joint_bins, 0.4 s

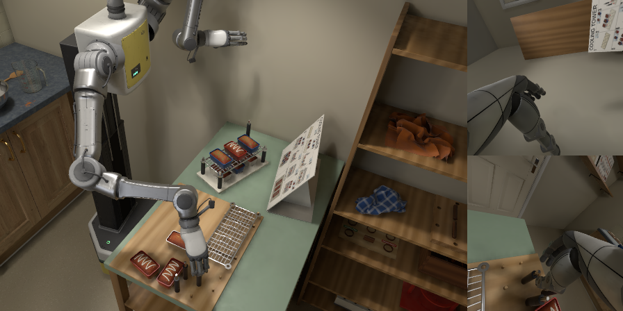R joints 15 53 -19 87 19 -75 74, 606 -618 135, 0 -1 -100, 57 -82 0, 31, tips 15 27 135, 25 74 135, 6 75 135, -11 75 132. L joints 144 24 -128 139 -107 101 -73, 456 230 515, 31 88 -37, -92 18 -35, 104, tips 9 10 133, 25 -112 135, 6 -113 135, -11 -113 131. Torso joints 930. Camera 836 -1297 1245, -16 74 -66, 96 27 7

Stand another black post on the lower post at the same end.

128 122 126 117 125 138 128 77 128 128 128 128 128 128 128 128 128 128 128 128 128 128 128 128 128 128 128 255 128 128 128 128 128 128 128 128 128 128 128 128 128
